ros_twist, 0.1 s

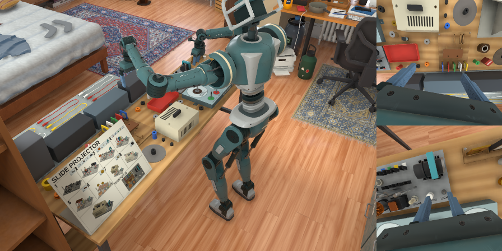R 546 -136 96, 17 5 -98, 27 -96 0, 40. L 391 467 301, 0 0 -100, 1 100 0, 110. Base. Camera -797 1195 1201, 55 -51 -67, -69 -73 -1

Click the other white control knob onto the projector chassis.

right_twist: {linear: {x: 0.097, y: -0.220, z: -0.013}, angular: {x: 0.11, y: -0.25, z: 0.01}}
right_gripper: {position: 0.040}
left_twist: {linear: {x: 0.000, y: 0.000, z: 0.000}, angular: {x: 0.00, y: 0.00, z: 0.00}}
left_gripper: {position: 0.110}
cmd_vel: {linear: {x: 0.000, y: 0.000}, angular: {z: 0.00}}
